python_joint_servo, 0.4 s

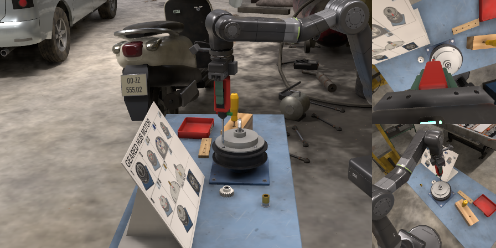R joints 0 40 42 0 98 37, 662 -68 278, 0 0 -100, -61 -79 0, 42. Torso joints 412. Base. Camera 1153 1338 806, -24 -89 -38, -96 27 -4
arm.servo_j([0.004, 0.695, 0.741, 0.000, 1.707, 0.649])
arm.gripper.move(0.042)
torso.move(0.412)
base.move(0.000, 0.000, 0.000)

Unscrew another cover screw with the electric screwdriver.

arm.servo_j([0.004, 0.695, 0.774, -0.001, 1.672, 0.649])
arm.gripper.move(0.032)
